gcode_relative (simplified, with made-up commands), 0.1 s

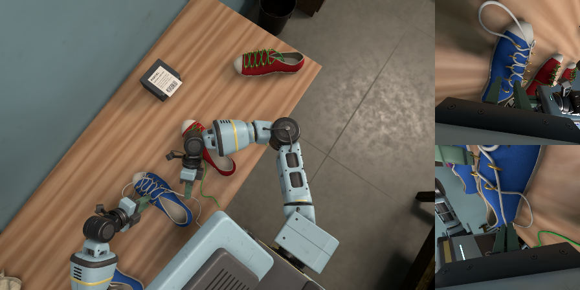R 440 -141 80, -40 74 -54, 19 -51 -84, 2. L 544 -32 92, -14 -58 -80, 17 -82 55, 26. Base. Camera 350 -181 1175, 10 -16 -98, -80 -60 1

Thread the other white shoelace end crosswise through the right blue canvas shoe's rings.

T1 G91 G1 X0.0 Y0.0 Z0.0 A0.0 B0.0 C0.0 S0.0
T2 G91 G1 X-7.9 Y-8.2 Z14.0 A0.2 B-1.1 C1.4 S20.3
